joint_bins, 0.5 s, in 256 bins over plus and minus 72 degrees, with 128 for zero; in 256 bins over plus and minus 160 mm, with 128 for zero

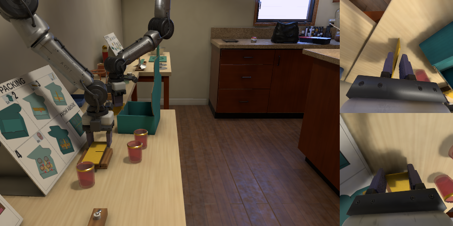R joints -16 46 -49 84 24 -40 103, 130 -366 834, -1 0 -100, 87 49 0, 51. L joints -2 4 -101 73 -3 -70 -18, -42 -60 857, 0 0 -100, 87 -50 0, 18. Torso joints 691. Base. Camera 753 -1000 1256, -45 82 -35, 87 49 1

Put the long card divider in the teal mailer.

129 150 121 160 156 121 112 117 138 135 131 169 145 106 114 71 128 128 128 128
